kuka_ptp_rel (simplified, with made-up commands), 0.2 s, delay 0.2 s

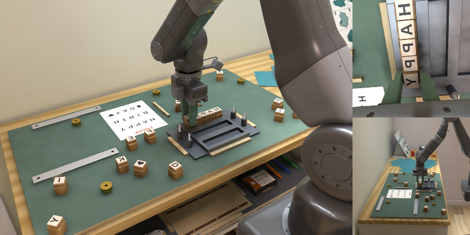R joints -11 41 99 0 41 101, 506 19 53, 0 0 -100, -100 -1 0, 26. Torso joints 482. Base. Camera -143 423 528, 74 -42 -52, -51 -86 -3

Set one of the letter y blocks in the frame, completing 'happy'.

PTP_REL {A1 0.06, A2 0.24, A3 -0.04, A4 0.00, A5 -0.20, A6 -0.06}
GRIP(0.0)
